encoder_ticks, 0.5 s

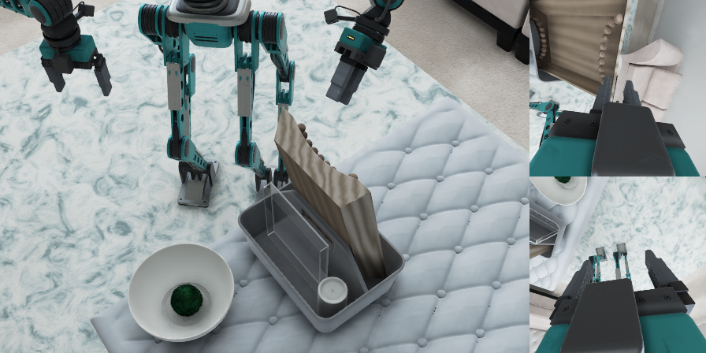R joints 83 40 -78 104 -94 98 -117, 444 -155 499, 0 0 -100, 0 -100 0, 94. L joints -9 131 -29 119 44 15 139, 435 381 525, 65 -34 -68, 49 -49 72, 26. Torso joints 175. Camera 1312 432 1430, -58 -14 -80, -17 98 -5
2987,2502,1161,3229,980,3168,718,94,1943,3541,1720,3400,2551,2223,3630,26,175

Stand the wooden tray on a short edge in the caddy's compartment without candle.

done
